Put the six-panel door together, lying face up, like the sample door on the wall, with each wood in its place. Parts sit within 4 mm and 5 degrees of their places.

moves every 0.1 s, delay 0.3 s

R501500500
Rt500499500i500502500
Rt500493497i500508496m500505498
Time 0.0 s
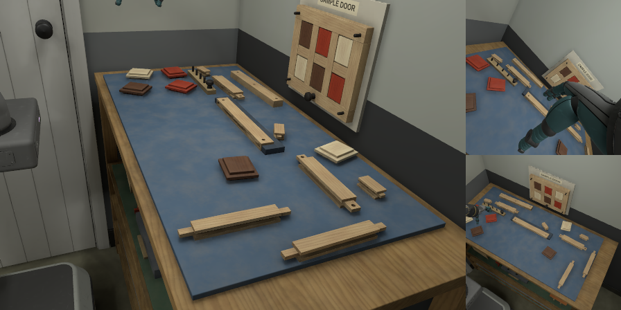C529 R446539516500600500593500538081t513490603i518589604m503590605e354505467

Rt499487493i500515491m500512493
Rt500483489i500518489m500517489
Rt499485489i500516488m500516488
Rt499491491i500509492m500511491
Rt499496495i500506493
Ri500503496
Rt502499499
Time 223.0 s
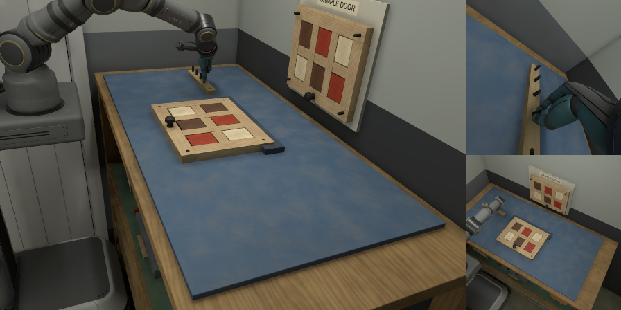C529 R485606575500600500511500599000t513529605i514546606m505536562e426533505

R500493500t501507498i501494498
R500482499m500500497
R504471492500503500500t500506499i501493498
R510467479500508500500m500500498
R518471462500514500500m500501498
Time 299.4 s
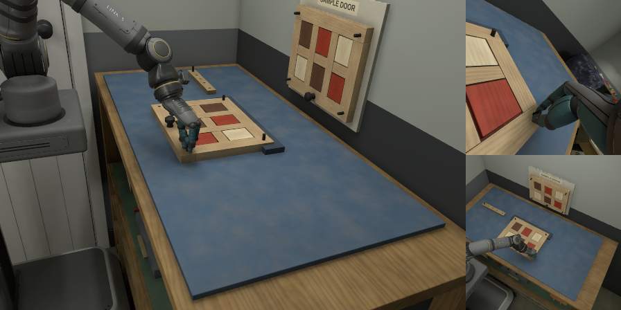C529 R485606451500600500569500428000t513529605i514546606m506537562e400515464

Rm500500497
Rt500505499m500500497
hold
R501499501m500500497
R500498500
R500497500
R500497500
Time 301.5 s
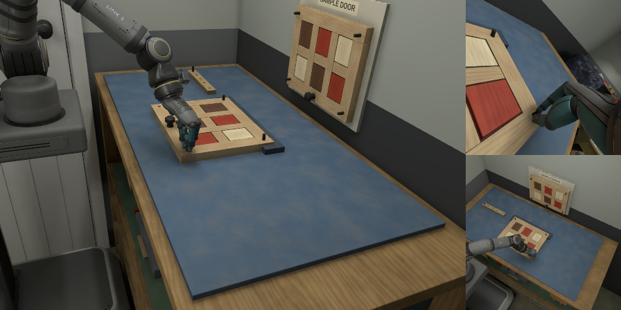C529 R485606451500600500569500428000t513529604i514545606m506537556e400515464

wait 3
Rt500502499i500498499
R500499501t499500500i500499500
Rt500499500i500501500
Rt500498500i500502500
Rt501497500i500502500
R501498500t501497500i500503500
R501491500t500492500i499510499m500500502
R501484500i499510499m500500504
R500480500t500496500m500500504
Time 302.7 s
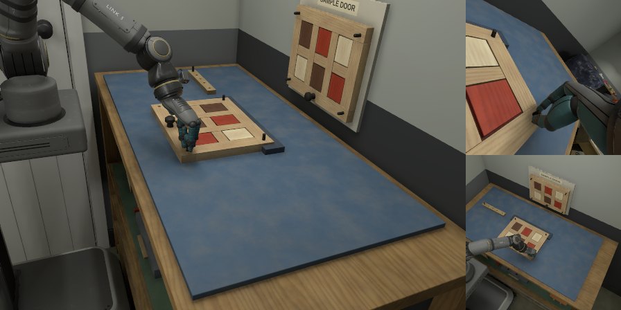C529 R485606451500600500569500428003t512527604i514547606m506537557e400514464

R500481501t500501500i499503500m500499503
R500487500501500501500t500501500m500500502e495496507
Rt500501500
hold
R501499500500500500500
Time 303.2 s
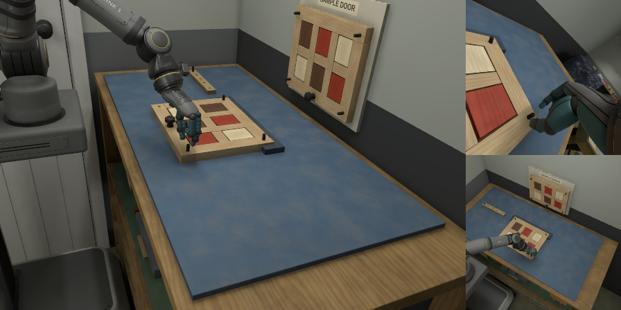C529 R485601451500600500569500428015t513520604i513557605m506537560e397513466

hold
hold
B500504500
B500517500
R500500502 B500532500
B500542500
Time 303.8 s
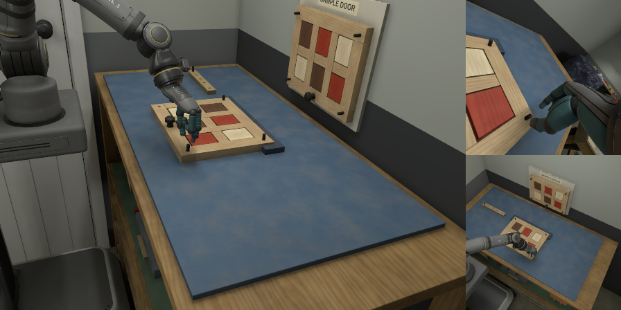C529 R485598451500600500569500428014t513521604i512558606m506537562e397512467

B500541500
B500529500
hold
hold
hold
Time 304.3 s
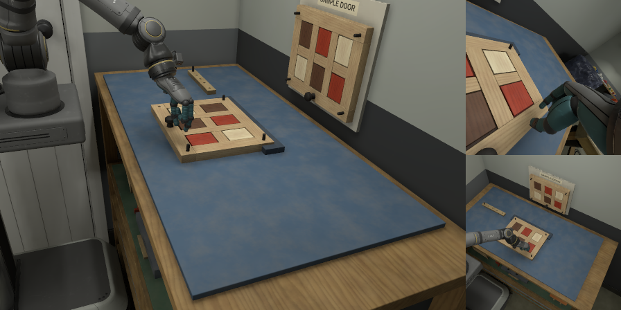C529 R479598464500600500569500428014t513521604i512558606m506537562e391512481

hold
hold
hold
hold
R501495511500497500500
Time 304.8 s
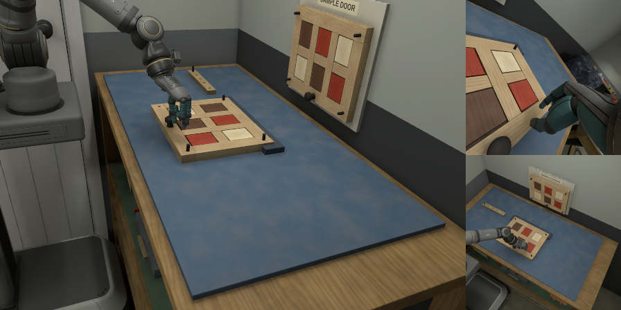C529 R478599468500600500569500428014t513521604i512558606m506537562e390512484

R501491525500494500500
R501491548500488500500
R500494566500483500500
R500498579500480500500
R499500585500478500500
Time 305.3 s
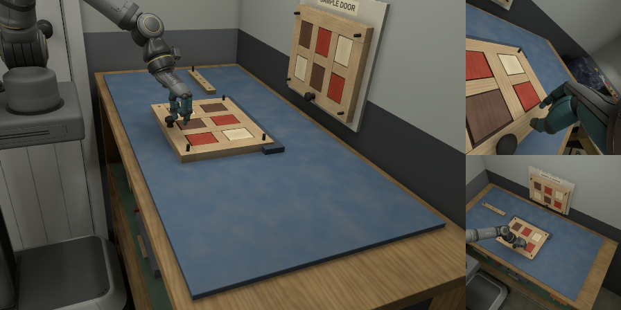C529 R478597472500600500572500430014t513521604i512558606m506537562e389512485

R499501587500478500500
R498501587500477500500e512501510
R498500587500477500500e517504508
R497500587501477500500e521506507
R495500587501477500500e526509507
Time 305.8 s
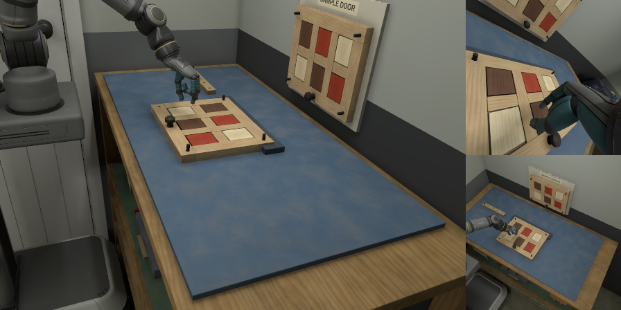C529 R479596500500600500587500450014t513521604i512558606m506537562e390510491

R494501587501477501500e530512508
R493500587500477500500
R492501586500477500500
R491500586500477500500
R490500586501478500500
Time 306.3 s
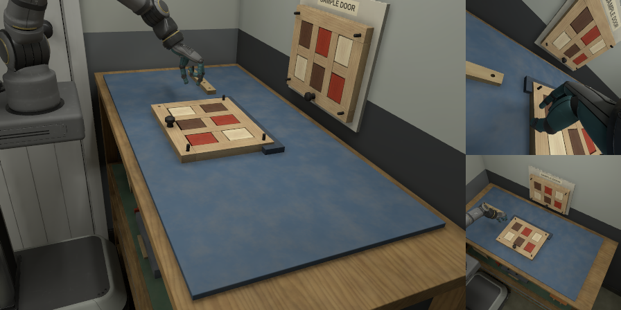C529 R478596538500600500599500483014t513521604i512558606m506537562e398512494

R489500586501478500500
R488501586501478500500
R488501585501477500500
R488502580501478500500
R490506566501482500500
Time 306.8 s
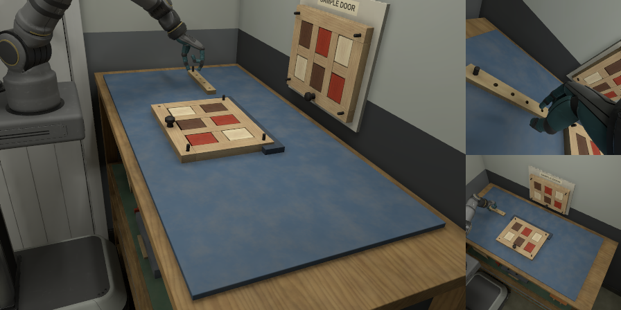C529 R476596573500600499599500514014t513521604i512558606m506537562e413520501

R492511548500487500500
R495516528500492499500
R498517513e510516507
R500513504
hold
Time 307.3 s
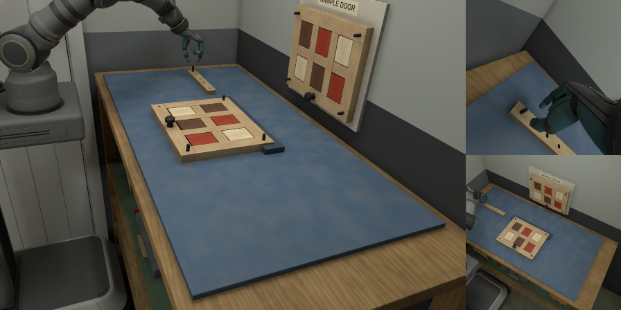C529 R472599601499600499592501538014t513521604i512558606m506537562e423531516

R501503499501500500500
R500500499
hold
hold
R501506500t500505500i501494500
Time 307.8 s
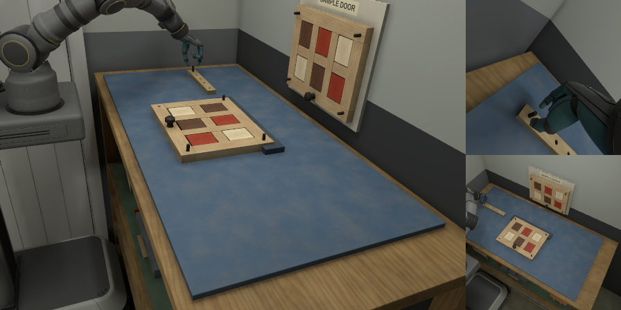C529 R472603603500600500591500540014t513521604i512558606m506537562e426535518

R501513501
R501513501i501494500
Rt500504500i500494500
Rt500504500i500494500
R500501499t500504500i501494500
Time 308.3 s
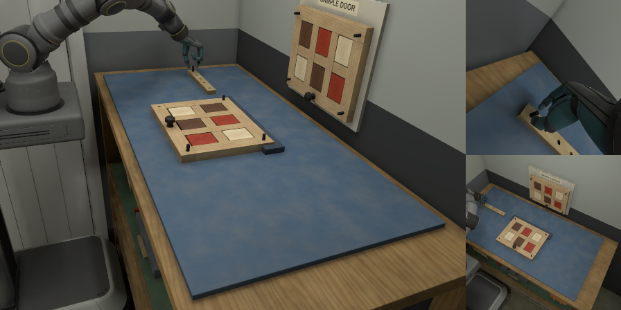C529 R472605603500600500591500540007t513525604i513553606m506537562e426536518

Rt500504500i501493499
Rt500501500i501497499
Rt500504499i500494498
Rt501506498i501494498m500500497
Rt501507498i501493498
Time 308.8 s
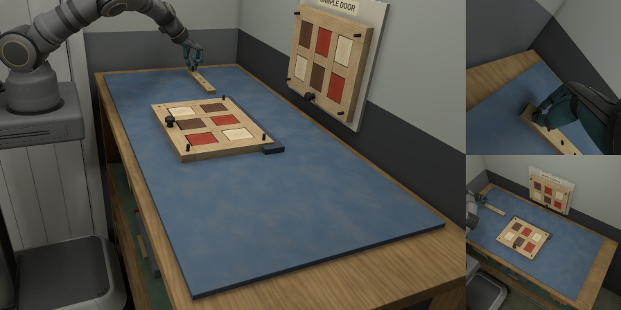C529 R472607603500600500591500540000t513529605i514546606m506537562e427537518

Rt500505498i501494498
Rt500504499m500500497
hold
R500499499
Ri501495499
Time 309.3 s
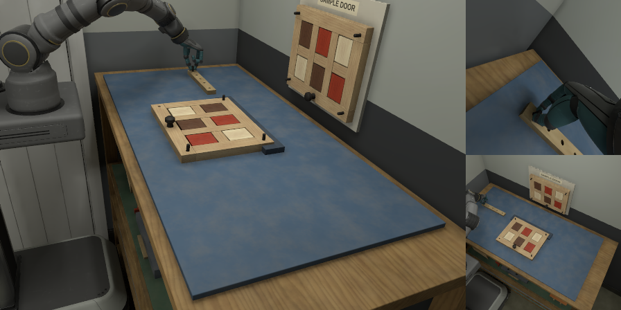C529 R472607603500600500591500540000t513530604i514546606m506537559e427537518

hold
R500499499
hold
R500499499
hold
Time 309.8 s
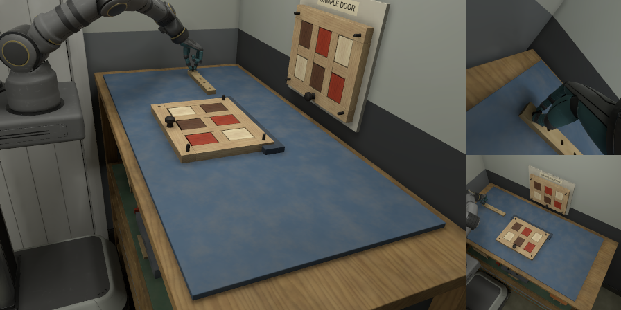C529 R472607603500600500591500540000t513529605i514546606m506537557e427537518

R500492499
R500480499
R499470489500505501500
R497467472500515501500
R494473452500526500500
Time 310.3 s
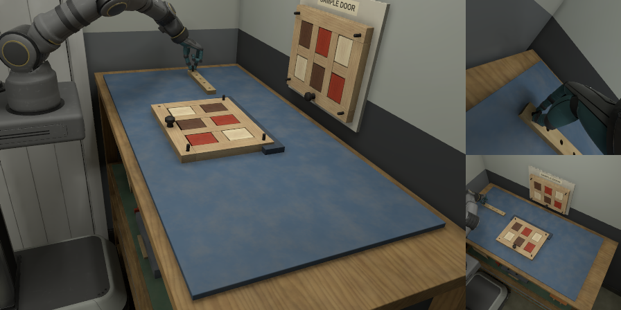C529 R472606603500600500591500540000t513529605i514546606m506537557e426537518

R491485435500536500500
R490494423500542500500
R489500417499546500500
R489502414499548500500
R488503414499548500500t501505499
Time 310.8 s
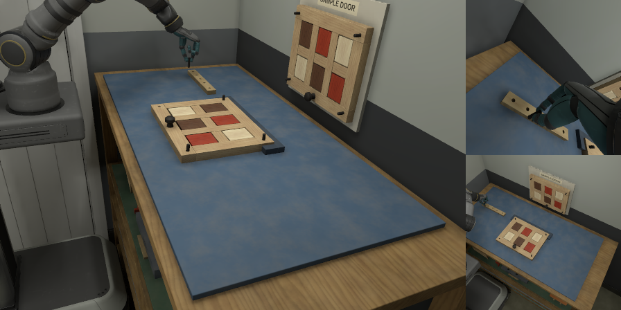C529 R470596591500600501598500519000t513529605i514546606m506537557e421527512

R489503414499548501500t502506498i501494497
R489503414499548501500
R489503414499548501500t501506498i501494498m500500499e469483490
R488503414499548500500
R488502418499546500500
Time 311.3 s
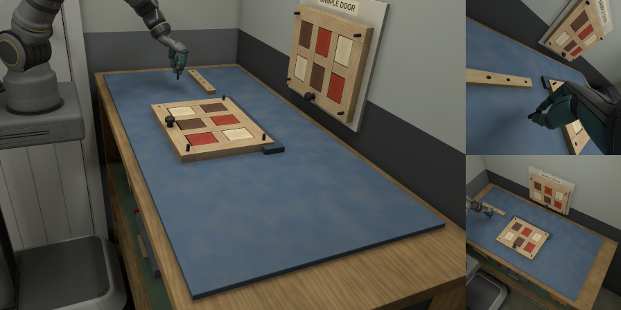C529 R464596555500600501587500452000t514529605i514546606m506537557e408516503

R489502425499542500500
R492502438499535501500
R494501452499527501500
R496501469500518501500
R498500483
